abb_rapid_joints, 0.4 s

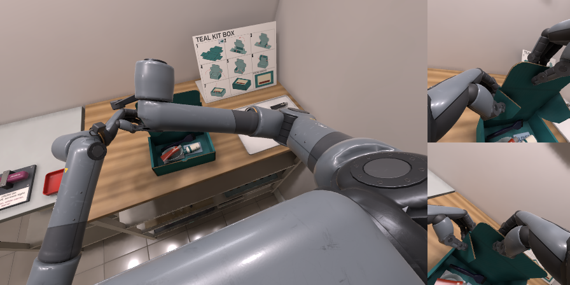R joints 46 31 -53 118 14 -96 69, 558 -6 1103, 16 0 -99, 99 1 16, 0, tips 17 40 123, 24 54 124, 6 53 124, -13 52 121. L joints 7 23 -18 116 47 -51 44, 565 52 1026, 1 -82 -57, -100 2 -5, 12, tips 16 -34 122, 25 -61 123, 6 -63 124, -14 -64 121. Torso joints 756. Base. Camera 115 -26 1497, 51 -20 -84, -36 -93 0
T_ROB_R: MoveAbsJ [45.7,30.7,-52.6,118.1,13.9,-96.0,69.1], vmax, fine, tool0;
T_ROB_R: g_MoveTo 0.0;
T_ROB_R: Set_thumb [16.8,40.1,123.0];
T_ROB_R: Set_index [24.1,54.0,124.4];
T_ROB_R: Set_middle [5.6,53.3,124.0];
T_ROB_R: Set_ring [-13.0,51.8,121.1];
T_ROB_L: MoveAbsJ [6.7,23.2,-18.4,115.6,46.9,-50.5,43.7], vmax, fine, tool0;
T_ROB_L: g_MoveTo 11.7;
T_ROB_L: Set_thumb [15.9,-33.5,122.5];
T_ROB_L: Set_index [24.8,-60.9,123.0];
T_ROB_L: Set_middle [5.6,-62.6,123.9];
T_ROB_L: Set_ring [-14.1,-63.6,121.3];
Set_torso [755.5];
Set_base [0.0,0.0,0.0];

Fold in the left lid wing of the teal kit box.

T_ROB_R: MoveAbsJ [45.6,30.7,-52.6,117.7,14.0,-95.9,69.1], vmax, fine, tool0;
T_ROB_R: Set_thumb [16.8,39.1,123.0];
T_ROB_R: Set_index [24.1,55.2,124.5];
T_ROB_R: Set_middle [5.6,54.4,124.2];
T_ROB_R: Set_ring [-13.0,53.0,121.1];
T_ROB_L: MoveAbsJ [8.0,28.2,-14.1,112.7,57.5,-51.3,37.4], vmax, fine, tool0;
T_ROB_L: g_MoveTo 30.0;
T_ROB_L: Set_thumb [17.2,-23.4,123.6];
T_ROB_L: Set_index [25.8,-69.9,124.0];
T_ROB_L: Set_middle [5.6,-69.5,123.9];
T_ROB_L: Set_ring [-15.1,-69.7,120.4];
